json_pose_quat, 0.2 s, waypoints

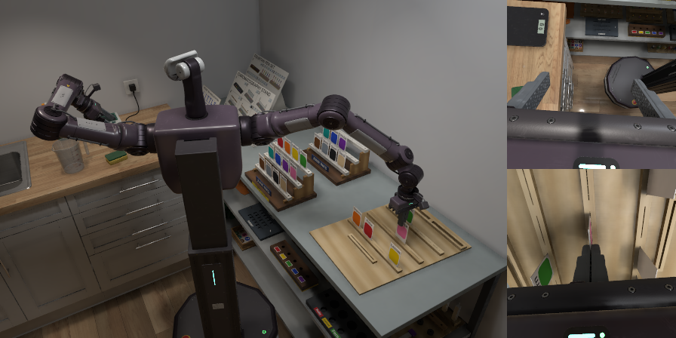R -157 -715 106, 0 0 -100, -33 94 0, 0. L 332 378 360, 22 -60 -77, -94 -35 0, 110. Base. Camera -1267 -130 1162, 82 -4 -57, -8 -100 -5
{"right": {"position": [-0.157, -0.715, 0.106], "rotation": [0.001, 0.168, -0.986, 0.000], "gripper": 0.000}, "left": {"position": [0.332, 0.378, 0.360], "rotation": [0.193, 0.772, -0.538, 0.277], "gripper": 0.110}, "base": [0.000, 0.000, 0.000]}

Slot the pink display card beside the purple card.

{"right": {"position": [-0.140, -0.712, 0.146], "rotation": [0.001, 0.169, -0.986, 0.000]}, "left": {"position": [0.332, 0.379, 0.360]}}
